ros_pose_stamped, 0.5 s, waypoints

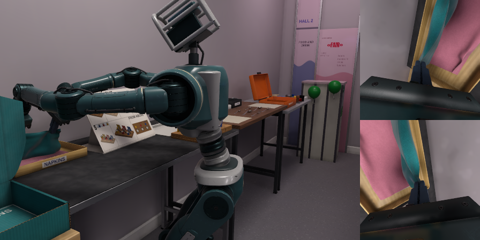R 666 -25 953, 50 -17 -85, 80 -28 53, 2. L 726 139 968, 50 -19 -84, -80 28 -54, 2. Base. Camera -194 1153 1263, 23 -96 -19, -97 -23 0
right_pose: {position: {x: 0.6661, y: -0.0250, z: 0.9535}, orientation: {x: 0.783, y: 0.557, z: 0.160, w: 0.226}}
right_gripper: {position: 0.0021}
left_pose: {position: {x: 0.7260, y: 0.1389, z: 0.9676}, orientation: {x: -0.554, y: 0.784, z: -0.232, w: 0.155}}
left_gripper: {position: 0.0017}
base: {forward: 0.0000, left: 0.0000, turn_left: 0.000}

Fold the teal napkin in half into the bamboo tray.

right_pose: {position: {x: 0.6443, y: -0.0182, z: 0.9292}, orientation: {x: 0.790, y: 0.564, z: 0.140, w: 0.197}}
right_gripper: {position: 0.0000}
left_pose: {position: {x: 0.7012, y: 0.1468, z: 0.9403}, orientation: {x: -0.560, y: 0.792, z: -0.203, w: 0.133}}
left_gripper: {position: 0.0000}
